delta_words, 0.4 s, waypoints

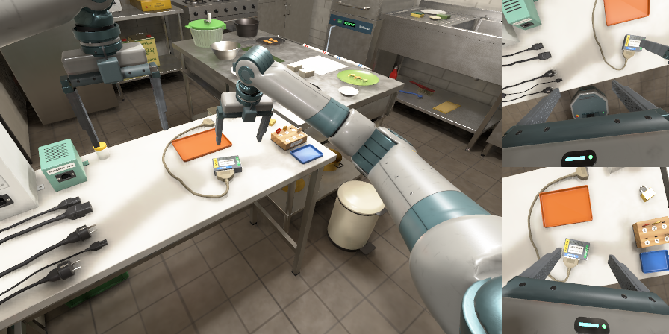R -35 464 678, -17 94 28, 96 9 26, 116. L -253 311 482, 0 100 0, 89 0 46, 128. Camera 587, 0 65 76, 100 0 0

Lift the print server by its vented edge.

R left 47 down 49 away 25 tipnear 1 cw 4 tipright 6 L right 0 tipaway 0
